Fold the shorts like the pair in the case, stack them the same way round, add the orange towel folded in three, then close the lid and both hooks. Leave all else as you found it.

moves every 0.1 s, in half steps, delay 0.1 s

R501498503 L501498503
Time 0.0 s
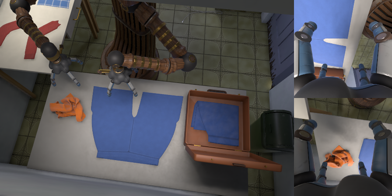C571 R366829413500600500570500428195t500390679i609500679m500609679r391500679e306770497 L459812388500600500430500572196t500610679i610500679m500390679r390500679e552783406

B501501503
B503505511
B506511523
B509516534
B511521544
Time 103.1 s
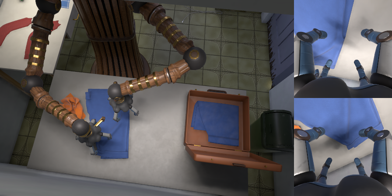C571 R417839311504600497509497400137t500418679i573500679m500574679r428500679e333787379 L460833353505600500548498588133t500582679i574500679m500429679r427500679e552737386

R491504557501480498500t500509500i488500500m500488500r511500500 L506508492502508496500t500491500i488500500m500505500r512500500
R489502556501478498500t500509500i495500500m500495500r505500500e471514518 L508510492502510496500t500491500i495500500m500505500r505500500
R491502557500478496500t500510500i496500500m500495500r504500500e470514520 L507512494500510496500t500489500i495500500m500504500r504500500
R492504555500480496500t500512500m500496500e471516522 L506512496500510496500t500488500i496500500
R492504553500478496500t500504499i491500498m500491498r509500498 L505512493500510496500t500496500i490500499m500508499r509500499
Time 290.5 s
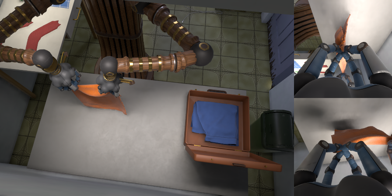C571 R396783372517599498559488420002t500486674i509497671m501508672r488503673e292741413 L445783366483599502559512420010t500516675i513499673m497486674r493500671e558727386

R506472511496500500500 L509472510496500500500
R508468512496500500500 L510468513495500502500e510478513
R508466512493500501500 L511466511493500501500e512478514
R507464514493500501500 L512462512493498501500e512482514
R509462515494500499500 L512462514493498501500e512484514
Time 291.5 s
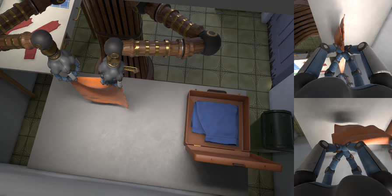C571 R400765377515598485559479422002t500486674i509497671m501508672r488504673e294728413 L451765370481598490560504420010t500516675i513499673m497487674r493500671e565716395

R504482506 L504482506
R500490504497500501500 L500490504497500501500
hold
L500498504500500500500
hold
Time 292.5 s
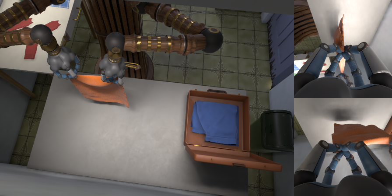C571 R401762378515597484559478422002t500486674i509497671m501508672r488504673e294726412 L452762371481597488560502420010t500516675i513499673m497487674r493500671e566715396

hold
hold
hold
B500502500
B500506500
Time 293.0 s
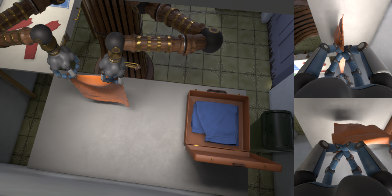C571 R401762378515597484559478422002t500486674i509497671m501508672r488504673e294726412 L452762371481597488560502420010t500516675i513499673m497487674r493500671e567715396

B500512500
B500518500
B500523501
B500528501
B500533501
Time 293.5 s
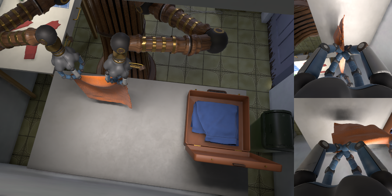C571 R408762377516597483559477422002t500486674i509497671m501508672r488504673e301726411 L459762370481597488560502420010t500516675i513499673m497487674r493500671e574715394

B500538500
B500542500
B500546501
B500550501
B500554501
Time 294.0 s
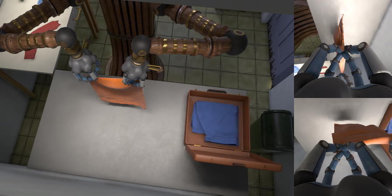C571 R429762374516597484559477422002t500486674i509497671m501508672r488504673e323726408 L481762367481597488560502420010t500516675i513499673m497487674r493500671e595715392

B500557501
B501559501
B501562501
B500564502
B500566501
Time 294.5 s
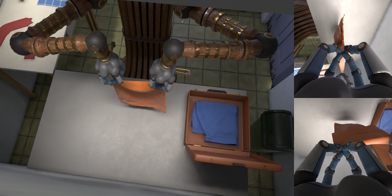C571 R465762368516597484559477423002t500486674i509497671m501508672r488504673e362726401 L516762361481597488561502420010t500516675i513499673m497487674r493500671e634715386

B500567501
B500567501
B500567502
B500567502
B500567501
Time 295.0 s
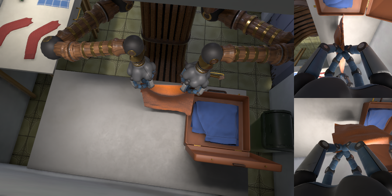C571 R498762363516597484560478423002t500486674i509497671m501508672r488504673e391726396 L550762356481597488561502421010t500516675i513499673m497487674r493500671e664715382

B500566501
B500564501
B500562501
L497498503 B500559501
B500556501
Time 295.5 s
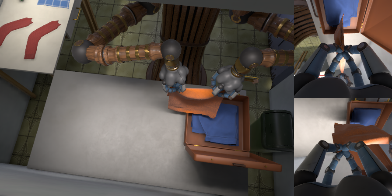C571 R538762357516597484560478423002t500486674i509497671m501508672r488504673e433726389 L589762351481597488561503421010t500516675i513499673m497487674r493500671e706715377

B500553501
B501550501
B501547501
B500542501
B500537501
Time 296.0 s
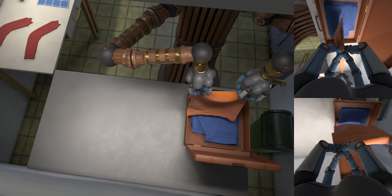C571 R566762353516597484560478423002t500486674i509497671m501508672r488504673e460726385 L617762347481597488562503421010t500516675i513499673m497487674r493500671e733715373

B500533501
B500528500
B500523500
B500517500
B500512500
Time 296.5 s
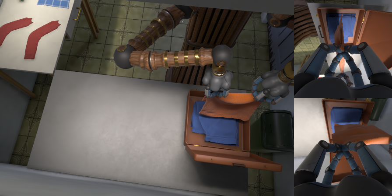C571 R581762351516597484560478423002t500486674i509497671m501508672r488504673e473726383 L632762345481597488562503421010t500516675i513499673m497487674r493500671e745715372

B500507500
hold
hold
hold
hold
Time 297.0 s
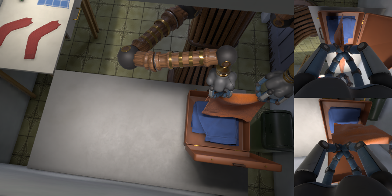C571 R584762350516597484560478423002t500486674i509497671m501508672r488504673e476726382 L635762344481597488562502421010t500516675i513499673m497487674r493500671e749715371

hold
hold
hold
hold
hold
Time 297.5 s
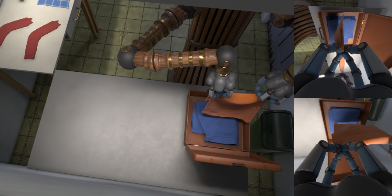C571 R584762350516597484560478423002t500486674i509497671m501508672r488504673e476726382 L635762344481597488562502421010t500516675i513499673m497487674r493500671e749715371

hold
hold
hold
hold
hold
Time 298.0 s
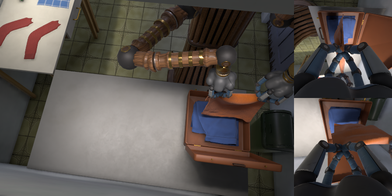C571 R584762350516597484560478423002t500486674i509497671m501508672r488504673e476726382 L635762344481597488562502421010t500516675i513499673m497487674r493500671e749715371

hold
hold
hold
R499502513 L499504513
R499506522 L499510523
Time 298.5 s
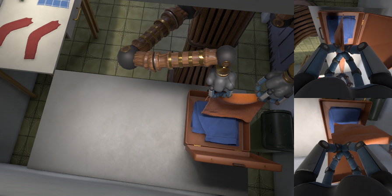C571 R584762350516597484560478423002t500486674i509497671m501508672r488504673e476726382 L635762345481597488562502421010t500516675i513499673m497487674r493500671e749715371

R499506528502500501500 L498512530503500499500
R499506528 L499512532
R497508527502500501500 L499514532
R498510530504500500500 L497516532503502499500
R498510530 L497518532e498500499
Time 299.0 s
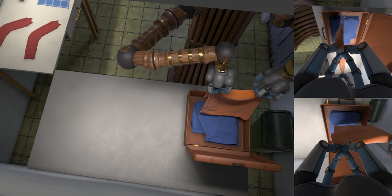C571 R584765357515598485560479423002t500486674i509497671m501508672r488504673e475728383 L635766352481598489562503421010t500516675i513499673m497487674r493500671e750717372

R496512529 L497520532503502499500
R497512527504502502500 L498520530503502499500
R498512525 L497518527503500499500
R498514521504500500500 L499520523503500499500
R497514518504500500500 L498520521505502498500
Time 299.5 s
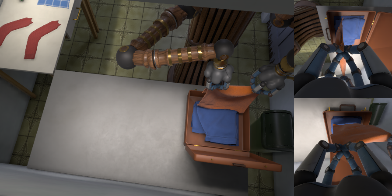C571 R583768364515598487560481422002t500486674i509497671m501508672r488504673e474729384 L635772359482598492561504421010t500516675i513499673m497487674r493500671e750717372

R496514514 L497520516
R498516510504502502500 L498520510503502499500
R499516502 L497518503503500499500
R499514493502500501500 L499516493503500499500
R495512481e497512503 L498514480e494508493
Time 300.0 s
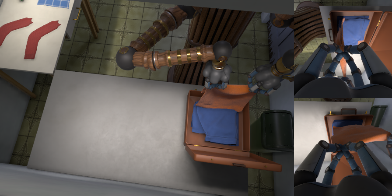C571 R583773366514599491559484421002t500486674i509497671m501508672r488504673e474731384 L634777362483598495560506420010t500516675i513499673m497487674r493500671e749721370

R494514469503500499500e497510503 L494514467
R493514460e498518499 L492514457500500500500
R491514455e501518498 L493514451
R492516453500500500500 L493516451500500500500
R494518458 L494516454501500498500
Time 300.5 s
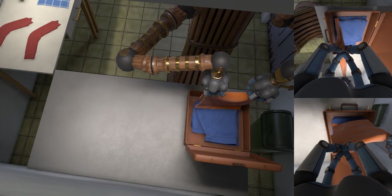C571 R581777357515599493559485421002t500486674i509497671m501508672r488504673e473735384 L633782352483599497560507420010t500516675i513499673m497487674r493500671e747724367

R494520463 L494518458
R493524466500500500500 L494524463e488514486
R494528467 L493530465e488518486
R496532470499500502500 L495532465e486518487
R494536469 L495536465500500500500
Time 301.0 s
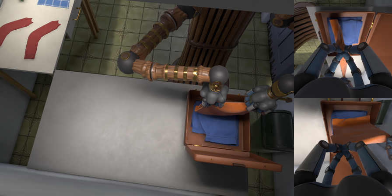C571 R580783345515599494559486421002t500486674i509497671m501508672r488504673e474740383 L631788340484599498560508420010t500516675i513499673m497487674r493500671e743728363

R494536469 L495536465501500498500
R496536470500500500500 L495534465
R495536472 L494534467
R495534472499500502500 L496534470
R496534474e509512493 L497532472498500499500
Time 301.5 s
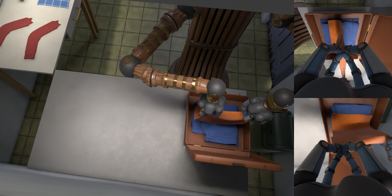C571 R578794336514599495559487421002t500486674i509497671m501508672r488504673e476746382 L630799329485599499560508420010t500516675i513499673m497487674r493500671e740735360

R496532474e506512496 L497530472
R495530476 L496528474
R495528476 L496526474
R497528477497500501500 L495526476496500500500e489510491
R496528479496500500500 L496524479
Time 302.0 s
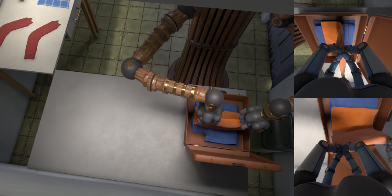C571 R577803328513599495560488421002t500486674i509497671m501508672r488504673e477751381 L629807321485599499560508420010t500516675i513499673m497487674r493500671e737740357

R495526481 L498522480
R494524482 L497522481
R497524481 L496520483
R498522484497500501500 L498518484496498500500
R496520485 L498516484
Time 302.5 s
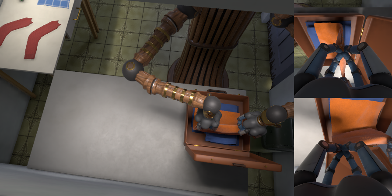C571 R576811322513599493560487421002t500486674i509497671m501508672r488504673e479755380 L628814315485599497559507420010t500516675i513499673m497487674r493500671e735743356

R497518488 L498516488
R498518488498500499500e506506496 L498516488
R498516488 L498514488
R498514490 L498510490
R497512492 L498508495
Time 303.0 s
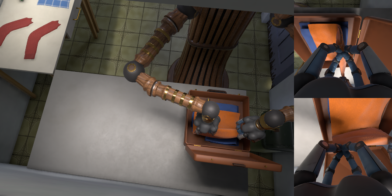C571 R576817317513599492560486421002t500486674i509497671m501508672r488504673e480757380 L627820310485599496560506420010t500516675i513499673m497487674r493500671e733746355

R498510495 L498506495
R499504497 L499504497498500499500
L500500500
hold
R498498504497500501500
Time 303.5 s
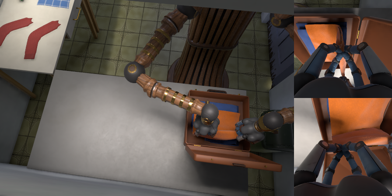C571 R576819316513599492560486421002t500486674i509497671m501508672r488504673e480758380 L627821309486599495560505420010t500516675i513499673m497487674r493500671e733747355

hold
hold
hold
hold
hold
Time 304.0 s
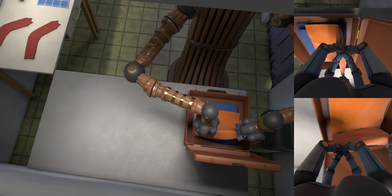C571 R575819316513599491560485421002t500486674i509497671m501508672r488504673e480758380 L627821309485599495560505420010t500516675i513499673m497487674r493500671e733747355

hold
hold
hold
R501502503 L501502503
R501506503 L500504504498500499500
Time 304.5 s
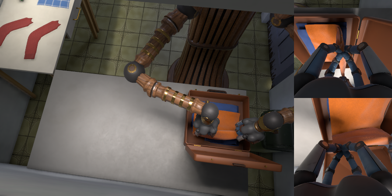C571 R576819316513599491560485421002t500486674i509497671m501508672r488504673e480758380 L627821309485599495560505420010t500516675i513499673m497487674r493500671e733747355

R500510504 L498506504e498502499
R498510504497502501500 L498508504497500501500e500502500
R499510506 L499510506496500500500
R501512509497500501500 L501510509496500498500
R501512509497500501500 L501508509
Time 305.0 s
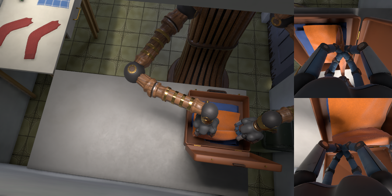C571 R576823317512599489559485421002t500486674i509497671m501508672r488504673e480760380 L627824310486599492560503420010t500516675i513499673m497487674r493500671e733748355

R502514512497500501500 L500510511496500498500
R502512516497500503500 L501510513494500498500
R502512520494500504500 L502510516494500499500
R502510525494500504500 L503510523494500499500
R503510529494502504500e493502506 L503508528492500499500
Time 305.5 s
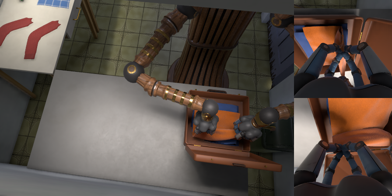C571 R576826320510599486559483421002t500486674i509497671m501508672r488504673e479762381 L627827312487598489560499420010t500516675i513499673m497487674r493500671e734749356

R505510535492502503500e493502506 L504508532492500499500
R506510537492500503500e492506508 L504510537492500499500
R505512539494500504500 L503512538493498497500
R505514539494500504500 L504512537493498497500
R505518539494500504500 L504516537494500499500
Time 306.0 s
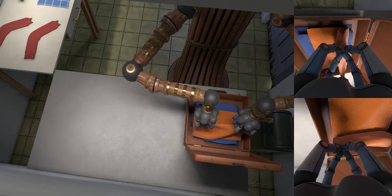C571 R578829329506598479559480422002t500486674i509497671m501508672r488504673e477763383 L628830321488598481561492421010t500516675i513499673m497487674r493500671e737750358

R503520538494500504500 L505518535494500499500e508506506
R505520539492500503500 L505520535492500499500e507508505
R505522539492502503500 L505520535492500499500
R506524537492502503500 L502522536492500499500
R506526537494500504500 L503524534492500499500m503523484
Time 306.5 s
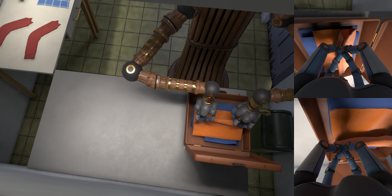C571 R579835339503596472559476423002t500486674i509497671m501508672r488504673e476767385 L630836330489596474561486422010t500516676i513500673m497487674r493500671e740753360

R504524537494500504500e501514503 L504524532492498499500
R503522534492500503500e501510503 L504522532492498499500
R504522532495500502500e503516503 L502522531492500499500
R504522530495500502500e504518502 L503522528494500498500
R503522528495500502500e504516502 L502520525496500498500
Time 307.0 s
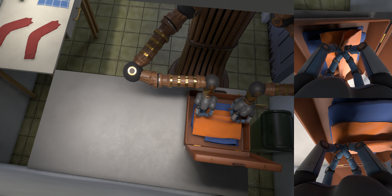C571 R580842348500594467560473425002t500486674i509497671m501508672r488504673e477771386 L631842338490594467561480424010t500516676i513500673m497487674r493501671e740759362

R502520527495500502500e506514502 L502520525496500500500
R502518525m499481487e506514502 L503518523494500499500t500483489
R503516523497500501500e506514502 L504518521
R504516521496500500500e506514502 L501516518496500498500
R502516520496500500500i482503488 L501514518496500500500
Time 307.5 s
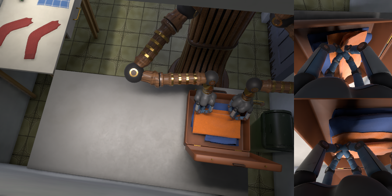C571 R581848354499592462560470426002t500486674i509497671m501508672r488504674e478776387 L632848343491592463561476425010t500516676i513500673m497487674r493501671e740764363

R501514518497502501500 L501514518496500500500
R500512515497502503500 L501512513
R502510512r523496484 L502510512498500499500
R502508512 L502508510
L499504506498498499500
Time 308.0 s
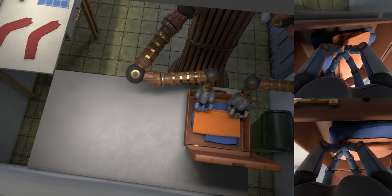C571 R582852357498592460560469426002t500486674i509497671m501508672r488504674e480779387 L632852346491591461561474425010t500516676i513500673m497487674r493501671e740768364

hold
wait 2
Rt500512493i486503490m499485489r519496487 L501498503t500486491i481500488m503519487r512499491
R498498504t500499499i501503499m499500498r503496496 L501496503t500499497i496500497m503504496r497499500
R498496504500498500500t500484503i519503505m499519505r484496503 L501496503502502501500t500513502i515500504m503485503r479499506
Rt500482504i526503507m499526507r478496505 L500496504t500518503i521500505m503479505r473499508
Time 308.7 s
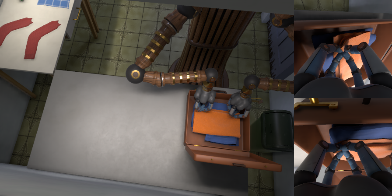C571 R582852358498592460560469426003t500486674i509497671m501509672r488504674e480779387 L632852347491591460562474426011t500517676i514500673m497486674r492501671e740768364

R499496502t500482504i522502507r477498506 Lt500517504i522501506m502478506
R499496502503500499500t500492502r488500503 L499496502501500498500t500508502i511500503m501489503
R498496504r496500501 L499494502503500499500t500501500i503500501
Ri501500500
Rr501500500
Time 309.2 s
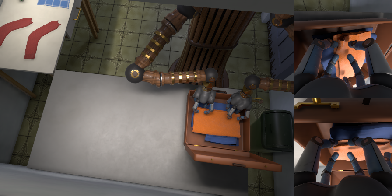C571 R581851358498592461561470426050t500465679i535500679m500534679r465500679e479779388 L632851347491592462561475425052t500536679i535500679m500465679r466500679e740767364

R500496504 L500496504
R500496504502500501500 L500496504503500499500
R499496502 L500496504
R499492502503500499500 L498492504503500499500
R499486502505500498500 L500486504504500500500
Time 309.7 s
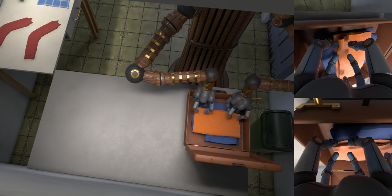C571 R581850358498593462561471426050t500465679i535500679m500535679r465500679e479778388 L632850348491593464561476424051t500535679i535500679m500465679r465500679e740766363

R499480502507500499500 L500480504507500499500
R499478502509498499500 L500476504510500498500
R500474500512498498500e496478494 L500474504512500498500
R498474499513500499500 L499474502513500499500
R498474499513500499500 L500474500514500497500
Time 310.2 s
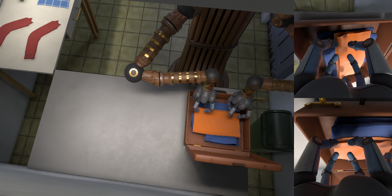C571 R581845359500596470561477424050t500465679i535500679m500535679r465500679e478774386 L633845349492596471561482423051t500535679i535500679m500465679r465500679e740761362

R499476497514500497500 L500476500514500497500
R498478490514500497500 L499478497513500499500
R497480486513500499500 L498480495513500499500
R498484484512500498500 L498484490512502498500
R497488481510500498500 L498488490510502498500
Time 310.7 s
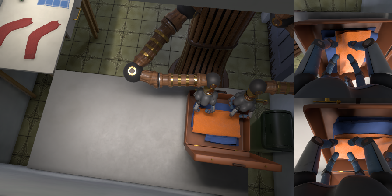C571 R581839356501599483561486422050t500465679i535500679m500535679r465500679e478771385 L632839348494599484560491421051t500535679i535500679m500465679r465500679e739756361

R496490483507500499500 L499490493509500499500
R497492488504500500500 L498492495507500499500
R500494496503500499500 L499494497
hold
hold
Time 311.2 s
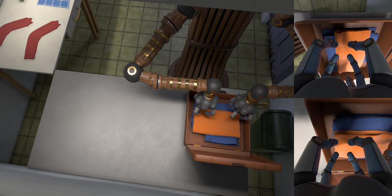C571 R581837353502599489561490421050t500465679i535500679m500535679r465500679e478770385 L632837346495599490560495420051t500535679i535500679m500465679r465500679e738754360

hold
R498506490503500499500 L497504492502500501500e497498497
R498512480 L495512481504500502500
R497516471503500497500e503502499 L491516470506500502500
R498518464506500496500 L491520466506500502500
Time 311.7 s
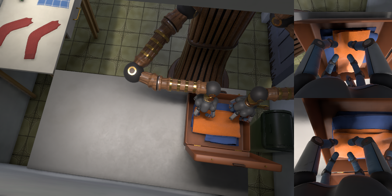C571 R580839350503599490561491421050t500465679i535500679m500535679r465500679e478771385 L631839343494600492560497420051t500535679i535500679m500465679r465500679e738754359

R496522463506500496500 L491522466507498503500
R497526466507500494500 L490526467507498503500
R499526471507500494500 L490526472507500503500
R500528480506500496500 L493526482507500503500
R500528489503500497500 L496526489504500502500
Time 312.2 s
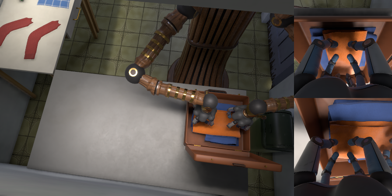C571 R580847340508600498560494420050t500465679i535500679m500535679r465500679e480775385 L629847334492600501560506420051t500535679i535500679m500465679r465500679e734760358

R502526496 L496526498
R500522500 L497524501
R499520502 L499520502
R499516502e503504499 L499516502
R501512503 L499512502
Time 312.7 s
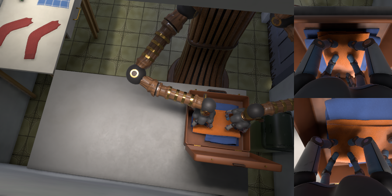C571 R580853339508600499560494420050t500465679i535500679m500535679r466500679e481778386 L628853333491600501560506420051t500535679i535500679m500465679r465500679e733764358

L499506502500500500500
hold
R500500500t500501500r499500500
hold
Lt500500501
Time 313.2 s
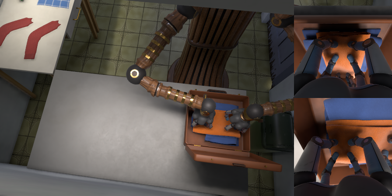C571 R580854339508600499560494420049t500465679i535500679m500535679r466500678e481778386 L628854333491600501560506420050t500534679i535500679m500465679r465500679e733765358

hold
Rr499501501
Lt500501500i500501500
L501502503
R500502504r499500501
L500502504
R502502505501502498500 L500502504
R501502507r498500500 L501502507
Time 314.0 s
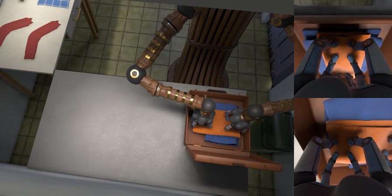C571 R580854340509600499560494420049t500466679i535500679m500535679r465500679e481778386 L628854333491600501560506420050t500535679i534500679m500465679r465500679e733765358

R501500509500500500500t500499500 L501502509m500501500
R502500512 L501502509i501500500e498500499
R502500512 L502500512e501494498
R501500513 L502500516e502500501
R502500516r501500500 L501500518t500501500m500499500
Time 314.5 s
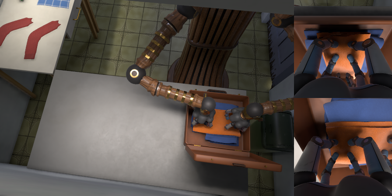C571 R581855342509600499560494420050t500465679i535500679m500535679r464501679e481779386 L628855335492600501560506420050t500535679i534501678m500466679r465500679e734764358

R503500519 L501500518i502499501r500500501
R502500520r501499500 L501500518
R501498518 L501498518
R501498518 L503498519
R501500518r501499499 L503500519t500499500
